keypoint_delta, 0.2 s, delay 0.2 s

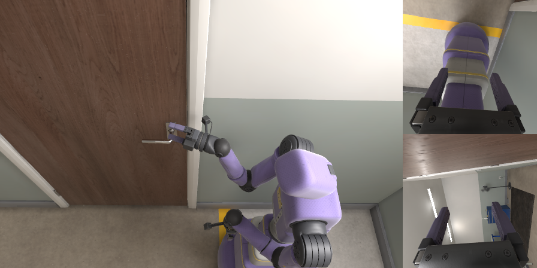R -66 1008 582, -95 -7 30, -7 100 0, 68. L 166 1428 353, 0 100 0, 0 0 100, 68. Camera 2222, 3 87 49, 100 -3 0

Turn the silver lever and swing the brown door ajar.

R499543500 L500543500500499499500499499
